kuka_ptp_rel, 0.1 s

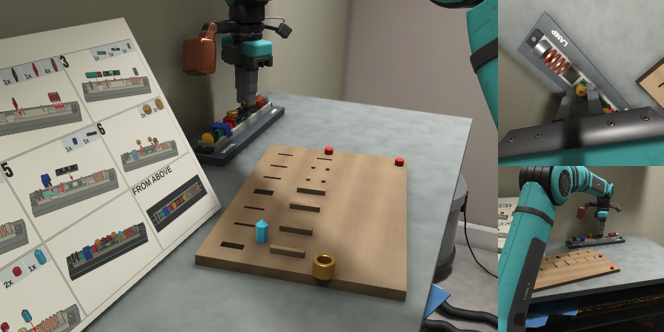R joints 25 31 72 0 78 -102, 867 -376 68, 0 0 -100, -97 22 0, 20. Camera 218 395 358, 58 -71 -40, -77 -64 1

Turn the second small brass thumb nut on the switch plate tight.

PTP_REL {A1 0.01, A2 -0.01, A3 0.02, A4 0.00, A5 0.00, A6 0.14}
GRIP(30.4)
